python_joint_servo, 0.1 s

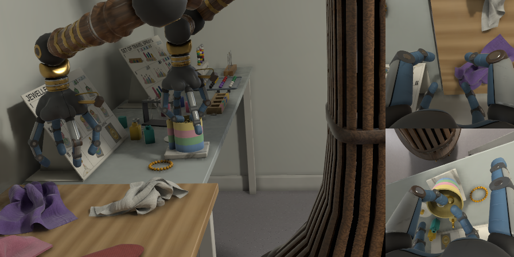R joints 26 61 -103 121 58 -95 73, 432 43 111, 0 0 -100, 91 41 0, 16, tips 0 -19 162, 126 0 173, 0 16 162, -121 0 174. L joints 54 79 -105 91 78 -76 -12, 706 349 123, 0 0 -100, -62 79 0, 104, tips 0 62 178, 62 0 179, 0 -62 179, -62 0 178. Torso joints 414. Base. Camera 173 1620 566, 14 -95 -29, -99 -12 -9
right.servo_j([0.452, 1.057, -1.803, 2.111, 1.014, -1.652, 1.275])
right.gripper.move(0.016)
right.move_thumb(0.000, -0.019, 0.162)
right.move_index(0.126, 0.000, 0.173)
right.move_middle(0.000, 0.016, 0.162)
right.move_ring(-0.121, 0.000, 0.174)
left.servo_j([0.944, 1.384, -1.828, 1.593, 1.368, -1.320, -0.205])
left.gripper.move(0.104)
left.move_thumb(0.000, 0.062, 0.178)
left.move_index(0.062, 0.000, 0.179)
left.move_middle(0.000, -0.062, 0.179)
left.move_ring(-0.062, 0.000, 0.178)
torso.move(0.414)
base.move(0.000, 0.000, 0.000)

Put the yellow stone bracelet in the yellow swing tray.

right.servo_j([0.449, 1.059, -1.795, 2.116, 1.020, -1.659, 1.280])
right.gripper.move(0.034)
right.move_thumb(0.000, -0.029, 0.163)
right.move_index(0.139, 0.000, 0.164)
right.move_middle(0.000, 0.028, 0.163)
right.move_ring(-0.136, 0.000, 0.165)
left.move_thumb(0.000, 0.062, 0.179)
left.move_index(0.063, 0.000, 0.179)
